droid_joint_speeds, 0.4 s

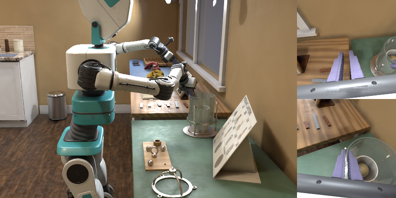R joints 77 -5 -79 69 -121 51 20, 567 243 208, 41 61 -68, 83 -55 1, 8. L joints 96 83 -84 115 -115 61 41, 562 420 321, 76 6 -65, 7 -100 -1, 16. Torso joints 397. Base. Camera 182 -1510 682, 8 96 -27, 100 -8 1

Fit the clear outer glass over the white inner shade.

[-0.16, -0.01, -0.09, -0.08, -0.10, -0.16, -0.02, 1.00, 0.00, 0.00, 0.00, 0.00, 0.00, 0.00, 0.00, 0.88, 0.000, 0.000, 0.000, 0.000]
